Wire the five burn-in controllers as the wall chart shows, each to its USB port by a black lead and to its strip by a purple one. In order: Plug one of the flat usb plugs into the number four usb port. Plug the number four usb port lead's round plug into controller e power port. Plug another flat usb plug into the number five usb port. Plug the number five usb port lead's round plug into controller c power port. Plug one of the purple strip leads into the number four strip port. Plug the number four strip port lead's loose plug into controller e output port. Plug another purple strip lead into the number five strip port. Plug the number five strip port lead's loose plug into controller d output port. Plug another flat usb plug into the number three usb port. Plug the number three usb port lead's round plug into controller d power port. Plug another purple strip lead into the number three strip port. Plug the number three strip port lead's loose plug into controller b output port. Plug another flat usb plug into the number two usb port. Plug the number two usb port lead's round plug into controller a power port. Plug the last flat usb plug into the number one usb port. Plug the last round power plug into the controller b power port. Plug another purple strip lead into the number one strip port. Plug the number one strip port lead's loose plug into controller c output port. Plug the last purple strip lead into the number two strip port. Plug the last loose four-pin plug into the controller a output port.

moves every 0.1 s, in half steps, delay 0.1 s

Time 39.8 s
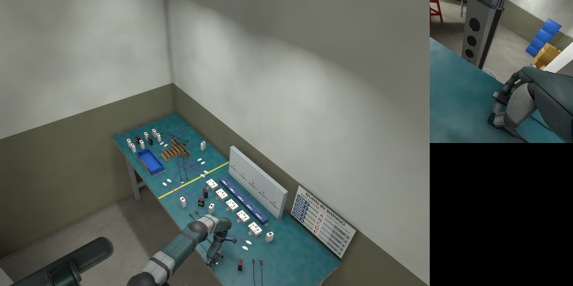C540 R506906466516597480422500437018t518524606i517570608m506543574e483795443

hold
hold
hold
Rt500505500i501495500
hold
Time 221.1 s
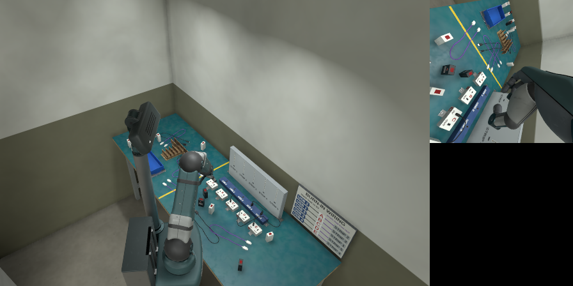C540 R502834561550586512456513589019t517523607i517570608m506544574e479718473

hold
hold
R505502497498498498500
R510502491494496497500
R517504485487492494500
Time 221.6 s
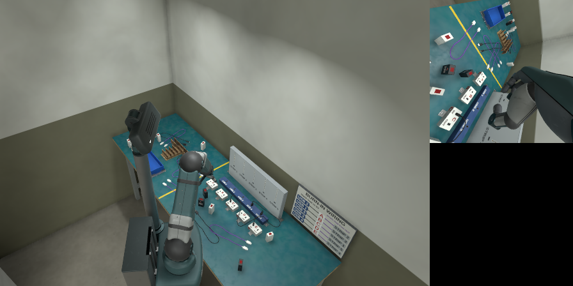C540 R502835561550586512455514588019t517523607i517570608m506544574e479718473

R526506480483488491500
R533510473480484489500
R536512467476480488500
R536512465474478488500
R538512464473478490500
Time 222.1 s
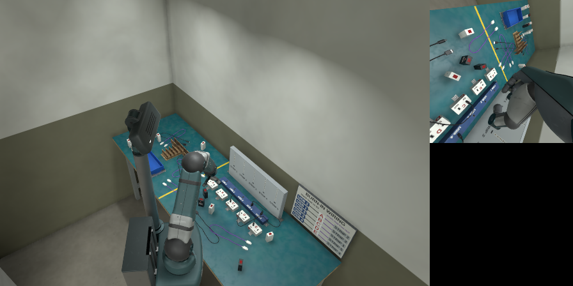C540 R509837554557582504446534577019t517523607i517570608m506544574e482719472

R538510464473478491500
R536510463473476493500
R537512461475476494500
R535514461474476496500
R535512459474474498500
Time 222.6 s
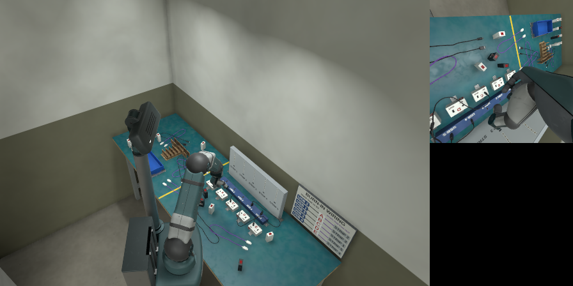C540 R519840544562578498435553553019t517523607i517570608m506544574e487721473

R533510459476474500500
R533512459476474500500
R533512459475474502500
R532512457475474504500
R532510457477474506500
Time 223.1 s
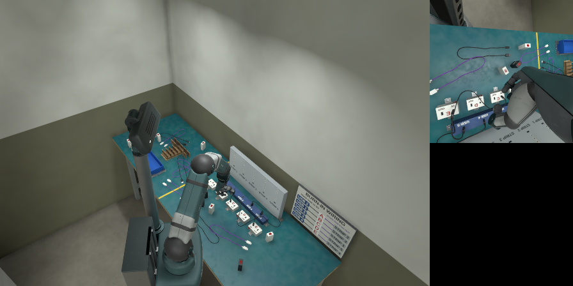C540 R527843533563578496425562523019t517523607i517570608m506544574e492723473

R530510456478474509500
R527512458478474511500
R526512456480474513500
R525510458480474513500
R524512455481474515500
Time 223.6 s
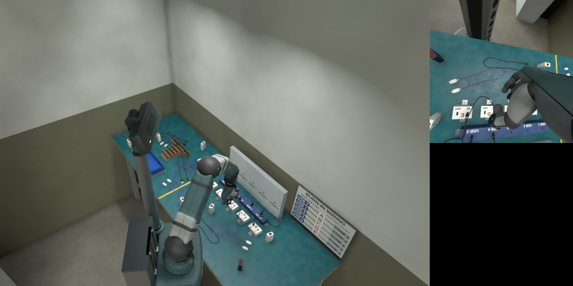C540 R534846521556582495418556492019t517523607i517570608m506544574e499726473

R522512455481474517500
R521510457483476519500
R521510457485476520500
R519510457486476522500
R517512456486478524500
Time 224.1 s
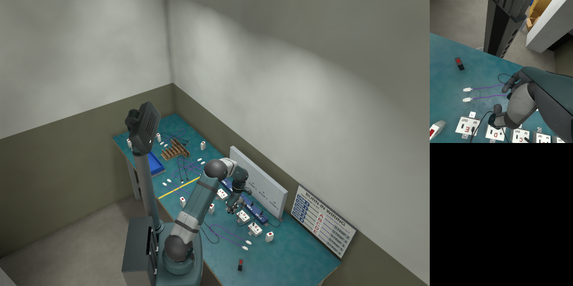C540 R539849511544589494415540467019t517523607i517570608m506544574e505730473

R515512458488478524500
R515512458490478527500
R515510458491480527500
R515514460491482527500
R510522465494484525500
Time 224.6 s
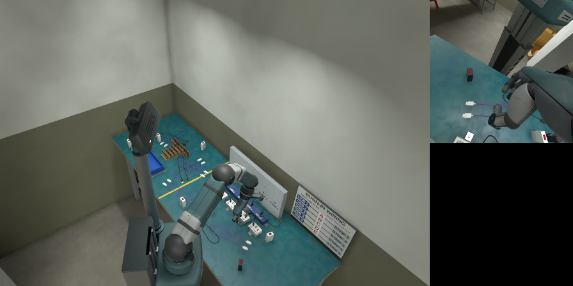C540 R544853498521597492417514445019t517523607i517570608m506544574e515737472

R509534471496488522500
R505548481498492514500
R502560490499496508500
R498572498
R498578500
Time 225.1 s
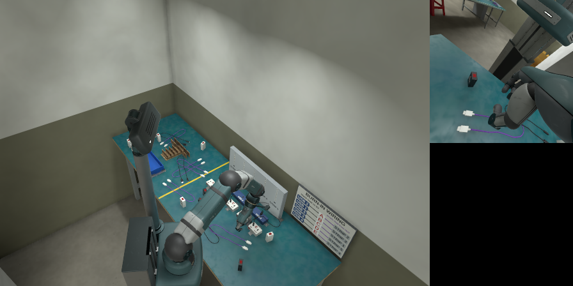C540 R545865492507599490421500438019t517523607i517570608m506544574e521749474

R500580500
R500580500
R500578500
R500576500
R498570500
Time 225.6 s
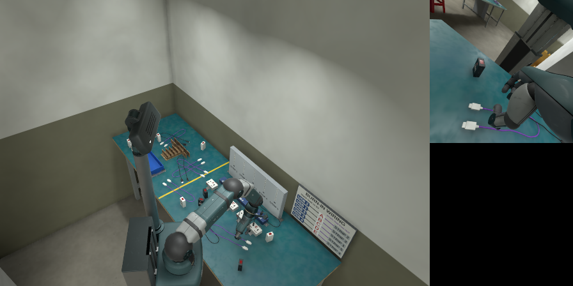C540 R545886492507599490421500438019t517523607i517570608m506544574e524767477

R498560498
R500542500
R500526500
R500512500
hold
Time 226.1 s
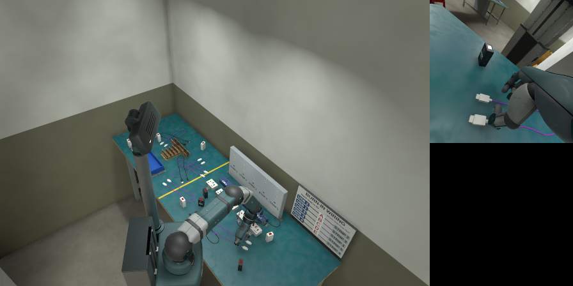C540 R545898492508599490421500438019t517523607i517570608m506544574e525776478

hold
hold
R507504495500502500500
R512508490500504500500
R521514481500506500500
R526518476500508500500
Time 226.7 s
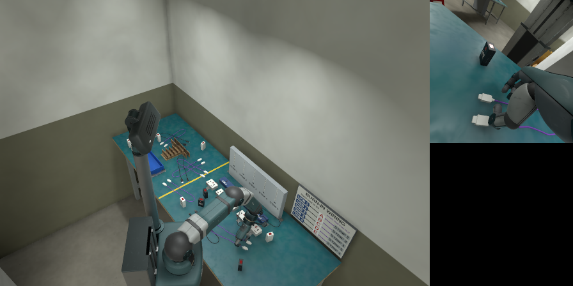C540 R546899490508599490420500440019t517523607i517570608m506544574e527777476

R524522476500508500500
R519524481500508500500
R508524489
R500522498
R491516507500498500500
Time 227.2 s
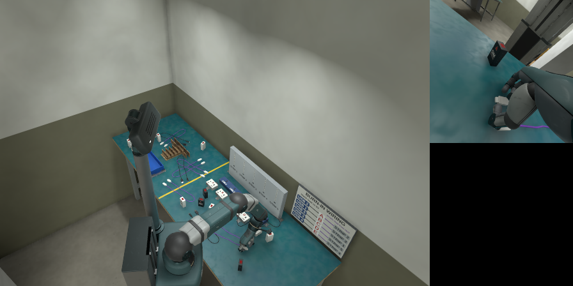C540 R551905486506599490417500445019t517523607i517570608m506544574e530784473

R486508510500496500500
R485504508500496500500
R487502506500496500500
Rt499501500
hold
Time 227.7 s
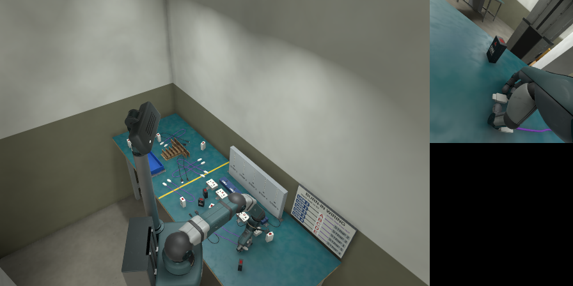C540 R549906487507599490418500442018t518523606i517570608m506544574e528784475

R498502500i500501500
hold
Rt499504500i500497500
Rt500505500i500496500
Ri500495500
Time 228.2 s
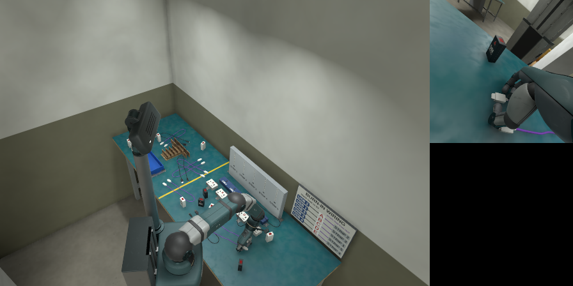C540 R548906487507599490418500442015t517526606i517568607m506544574e528784475

Ri500495500
Ri500495500
Rt500502500i500495500
Rt500503500i500495500
Rt500503500i500495500
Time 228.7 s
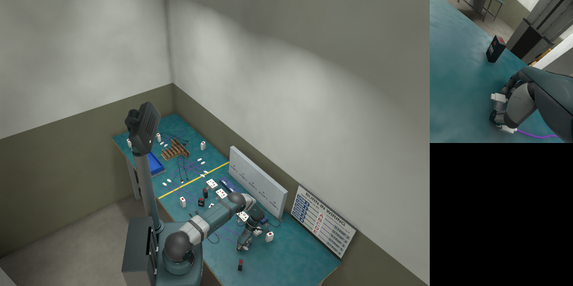C540 R548906487507599490418500442008t517529606i518561607m507544574e528784475

Ri500501500
Rt500501499i500499499m500500499
Rt500503499i500497498m500500497
Rt500504499i501495498
Rm500500497
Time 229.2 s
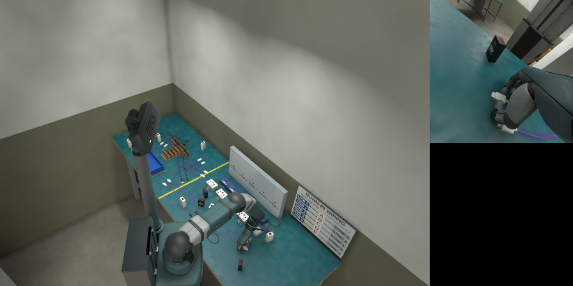C540 R548906487507599490418500442005t518532606i518560607m507544572e528784475

Rt500504498i501494498m500500497
Rm500500497
Ri501493498m500500497
R500502500i501494498m500500497
hold
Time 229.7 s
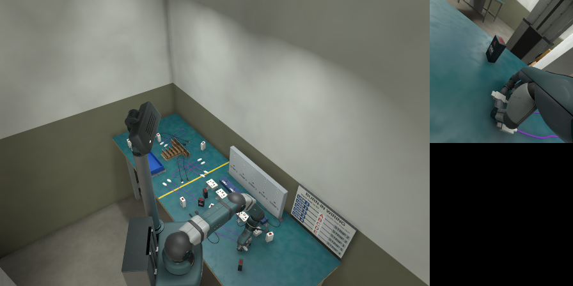C540 R548906487507599490418500442005t518532606i518560608m507544568e528784475

Rm500500497
hold
R500502500m500500497
R500496500
R500490500
R500482500t499502499m500501499
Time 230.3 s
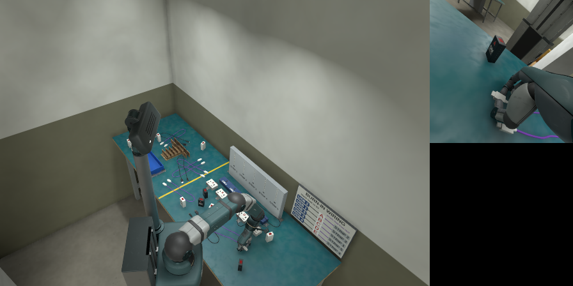C540 R548906488507599490418500442004t518533606i518560608m507544563e528783475

R500476500t499500500i501496498
R500472500m500501501
R500472498m500500502
R500480498m500499503
hold
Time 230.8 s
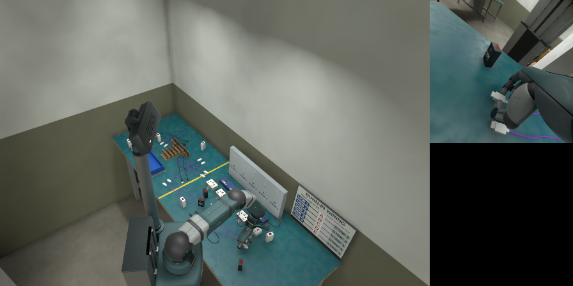C540 R548900487507599490418500442005t518532606i519560608m507545564e528777475

hold
hold
R494500499496504499500
R488500496490510496500
R481502491483516493500
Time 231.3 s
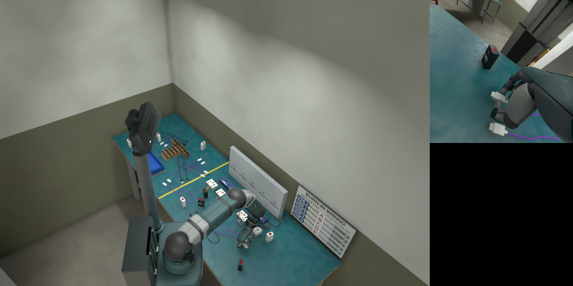C540 R547899487508599486417499445005t518532606i519560608m507544566e527777475

R474504488477522492500
R472504485475524492500
R472502485473524490500
R470502485473522490500
R472504485473522490500
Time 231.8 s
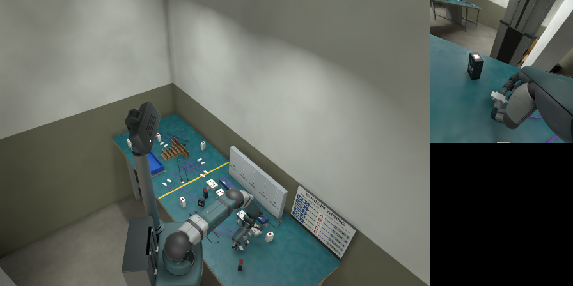C540 R540900483511592463407496464005t518532606i519560608m507544566e525781478

R472504485471522489500
R474504486471522489500
R476506486475518490500
R480512487479514490500
R487518492487510494500
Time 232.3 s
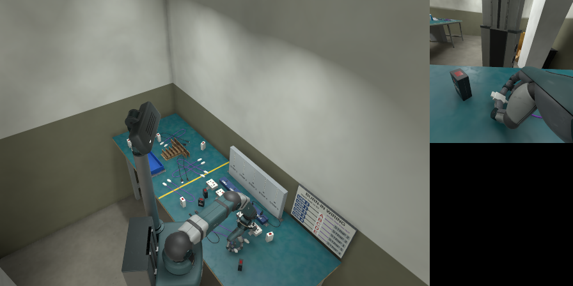C540 R533901478511580441402499481005t518532606i519560608m507544566e522788479

R495524495494504497500
R496522497494504499500
R490520496490506498500
R485514493482508497500
R481508491478510496500
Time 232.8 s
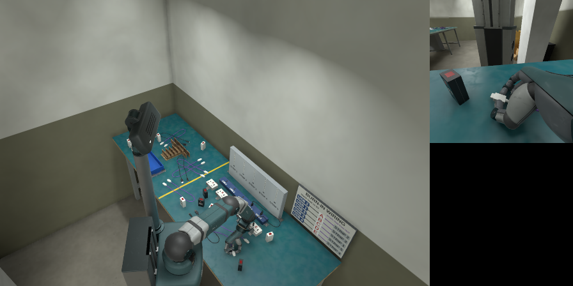C540 R531906477509573432401500486005t518532606i519559608m507544566e521798479

R483504491478508496500
R487504494484506497500t499502499m500500501
R493502495m500501500
Rt499503498i500496498m500501499
Rt500503498i501495498m500501498
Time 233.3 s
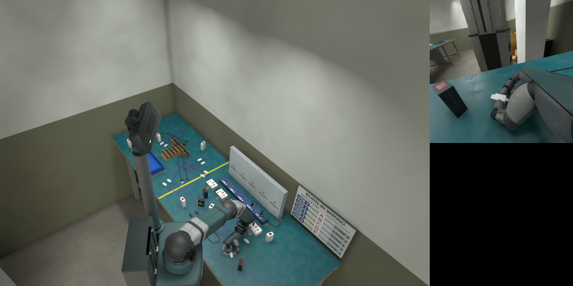C540 R528906475507565424400500491005t518532606i518559608m507544565e519803478

Rt500504498
R498502500498500500500t500503498i501496498
Rt500501499i500498499m500500501
R500502500t500499500i499501500
Rt500496500i499503500
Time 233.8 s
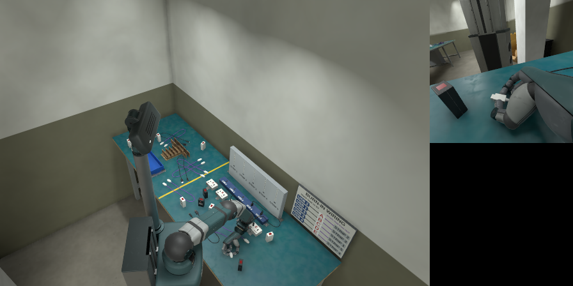C540 R528906475507564424400500491005t518532606i518560608m506545565e519804478

hold
hold
Rt500501500i500501500
Rt500501500i500501500
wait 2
R498498500t499494501i499507500m500499503
R498492500m500499506
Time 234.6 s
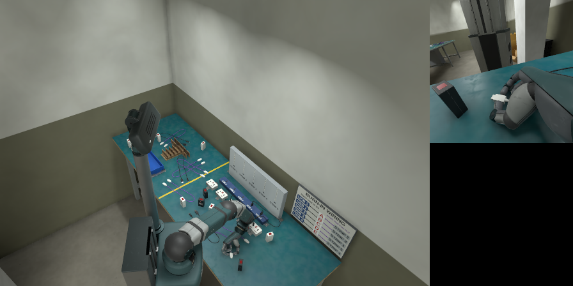C540 R528905475507564424400500491009t518530606i518563608m506544565e519804478

R498486500t499495500i499506500m500500506
R500484502m500500506
R499490504
R497498504500498500500
R498506502
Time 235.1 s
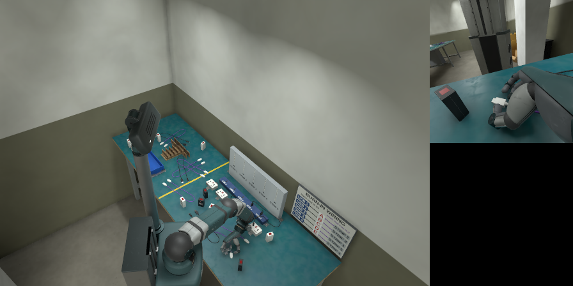C540 R528903475507564424400500491018t517524607i517570608m506544574e519800479

R498512500
R498514500
R500512500
R500508500
hold
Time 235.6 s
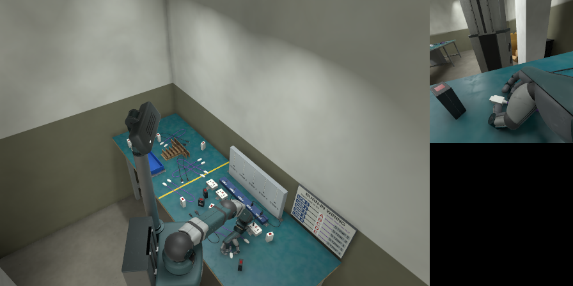C540 R528905476508564424400500490018t517524607i517570608m506544574e518804479

hold
Rt501505500i501495500
hold
hold
Rt500502500i500495500
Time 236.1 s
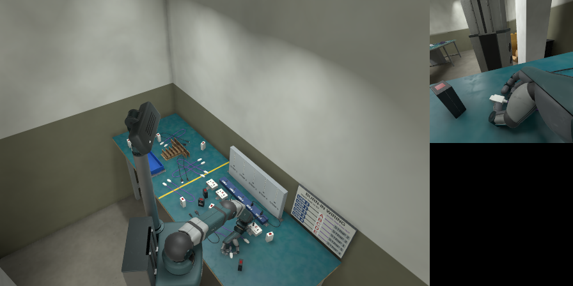C540 R528905476507564424401500490012t518528607i518566608m506544574e519804479

Ri500495500
Rt499502500i500495500
Rt500503500i501495500
Rt500504500i501495500
Ri501495500
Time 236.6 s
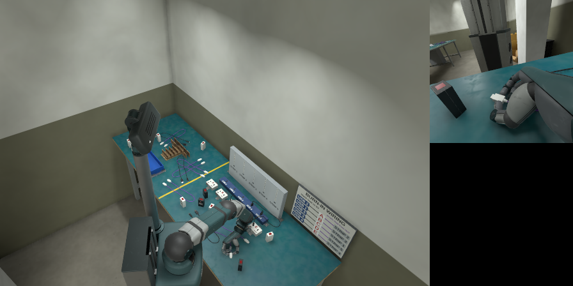C540 R528905476507565424401500490006t518531607i518559608m506544574e519804479

Rt500501499i500498499
Rt500504497i500495497m500500497
Rt500507496i501493496
Rt500507497m500500497
Rm500500497
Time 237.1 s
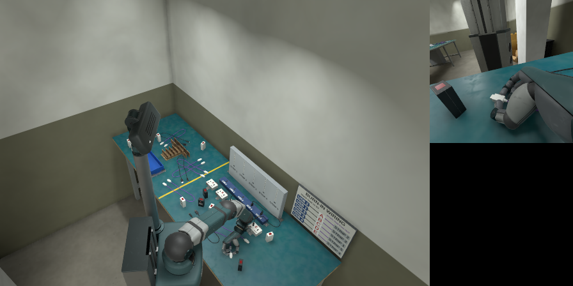C540 R528905476507564424401500490005t518532606i518559608m506544572e519804479

Rm500500497
Rm500500497
hold
Rm500500497
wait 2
R498502500m500500497
R498498500
